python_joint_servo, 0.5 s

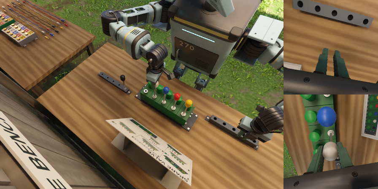R joints 117 27 -92 112 99 -88 168, 399 -67 236, 0 2 -100, 99 12 0, 30. L joints 95 82 -79 121 88 -89 38, 373 408 171, 0 -1 -100, 1 100 -1, 14. Torso joints 472. Base. Camera 811 170 904, -41 -33 -85, -59 81 -3
right.servo_j([2.049, 0.465, -1.600, 1.954, 1.734, -1.540, 2.933])
right.gripper.move(0.030)
left.servo_j([1.661, 1.430, -1.375, 2.104, 1.538, -1.561, 0.666])
left.gripper.move(0.014)
torso.move(0.472)
base.move(0.000, 0.000, 0.000)

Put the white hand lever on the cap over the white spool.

right.servo_j([2.006, 0.462, -1.559, 1.946, 1.716, -1.582, 1.980])
right.gripper.move(0.042)
